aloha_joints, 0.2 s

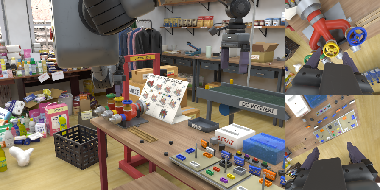R joints 115 15 -113 86 -76 26 160, 529 -78 453, 0 0 -100, 0 -100 0, 94. L joints 15 21 67 77 -28 -103 -67, 292 708 194, 0 0 -100, -43 -90 0, 71. Torso joints 657. Base. Camera -109 -877 606, 32 91 -25, 94 -34 -2
[0.270, 0.362, 1.172, 1.342, -0.493, -1.806, -1.165, 0.76, 2.015, 0.253, -1.973, 1.504, -1.318, 0.448, 2.791, 1.00, 0.657, 0.000, 0.000, 0.000]

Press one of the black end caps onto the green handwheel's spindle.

[0.288, 0.273, 1.148, 1.491, -0.490, -1.894, -1.192, 0.76, 2.016, 0.255, -1.974, 1.505, -1.319, 0.448, 2.790, 1.00, 0.657, 0.000, 0.000, 0.000]
